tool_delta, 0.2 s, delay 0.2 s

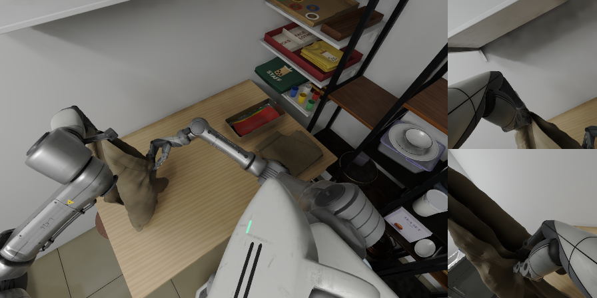R -259 776 445, -36 41 -84, -92 0 39, 0, tips 17 39 135, 28 51 135, 8 54 137, -11 51 131. L -341 500 391, -5 92 39, 56 35 -75, 0, tips 17 -39 135, 19 -55 135, 8 -52 136, -12 -51 132. Base. Camera 1087, 1 83 56, 100 -2 0

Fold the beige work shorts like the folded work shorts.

R500500500500500500501t504529487i492487494m498490494r500501500 L500500499t504469487i502517493m498509495r500500500 B500500500
